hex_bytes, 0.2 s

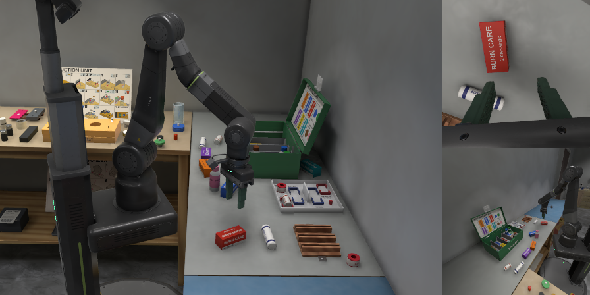R 75 714 1171, 0 100 0, -56 0 83, 52. Base. Camera 1642, 2 42 91, 100 -4 0

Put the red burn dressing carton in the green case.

94F6CB8E97E87F382E878800800800
